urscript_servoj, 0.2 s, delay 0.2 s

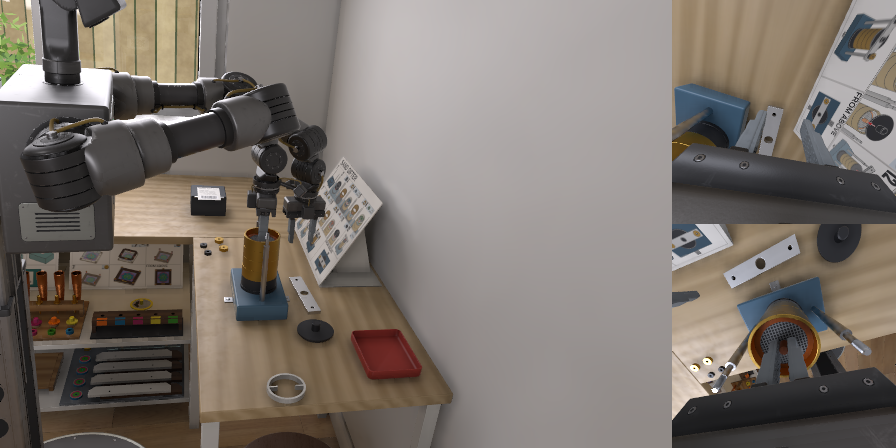R joints 104 -17 -113 78 -66 19 15, 479 97 954, 0 0 -100, -17 -99 0, 12. L joints 94 17 -117 69 -67 12 54, 621 218 882, 0 0 -100, 100 2 0, 48. Torso joints 755. Base. Camera 162 -1164 1556, 35 85 -39, 94 -32 13
servoj([1.8158, -0.2942, -1.9699, 1.3568, -1.1538, 0.3261, 0.2696]) # right
rq_move(228) # right
servoj([1.6357, 0.3044, -2.0484, 1.2009, -1.1629, 0.2165, 0.9493]) # left
rq_move(143) # left
set_torso([0.755])
set_base([0.000, 0.000, 0.0000])

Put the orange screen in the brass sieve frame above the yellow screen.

servoj([1.8025, -0.2981, -1.9782, 1.3492, -1.1481, 0.3167, 0.2665]) # right
rq_move(255) # right
servoj([1.6353, 0.3039, -2.0488, 1.1992, -1.1626, 0.2174, 0.9482]) # left
